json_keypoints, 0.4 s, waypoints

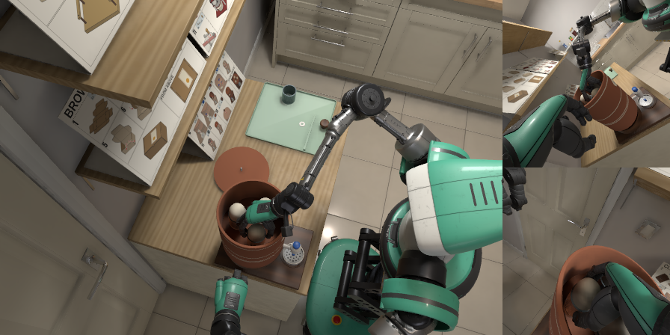R 484 106 289, -4 25 -97, 99 12 -1, 55, tips 15 11 125, 24 81 125, 6 82 126, -10 42 56, -22 42 51. L 485 298 388, 19 -25 -95, -4 97 -26, 24, tips 15 -27 124, 23 -67 125, 6 -66 125, -10 -40 66, -22 -40 59. Base. Camera 382 484 1556, 13 -42 -90, -96 -29 0
{"right": {"points": [488.4, 75.7, 405.2, 446.6, 101.5, 289.4, 521.3, 110.8, 289.0], "thumb": [15.0, 10.9, 124.6], "index": [24.1, 80.9, 125.4], "middle": [6.3, 81.5, 125.5], "ring": [-10.0, 42.3, 56.1], "little": [-21.6, 41.5, 51.3]}, "left": {"points": [462.5, 327.7, 502.1, 484.4, 319.3, 382.4, 486.0, 276.7, 393.8], "thumb": [14.8, -27.3, 124.0], "index": [23.4, -66.7, 125.2], "middle": [6.2, -66.1, 125.4], "ring": [-10.1, -40.1, 65.9], "little": [-21.7, -39.6, 59.0]}, "base": [0.0, 0.0, 0.000]}

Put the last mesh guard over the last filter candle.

{"right": {"points": [488.8, 72.0, 485.5, 441.5, 97.2, 369.8, 527.4, 107.9, 369.4], "thumb": [15.0, 5.7, 124.6], "index": [24.1, 87.2, 125.4], "middle": [6.3, 87.1, 125.5], "ring": [-9.9, 40.5, 62.4], "little": [-21.2, 40.0, 56.6]}, "left": {"points": [462.3, 327.8, 502.2, 484.2, 319.3, 382.5, 485.8, 277.0, 393.8], "thumb": [15.0, -28.0, 124.0], "index": [23.4, -66.6, 125.2], "middle": [6.1, -66.1, 125.4], "ring": [-10.2, -40.2, 66.0], "little": [-21.0, -39.7, 58.5]}, "base": [0.0, -0.1, 0.000]}
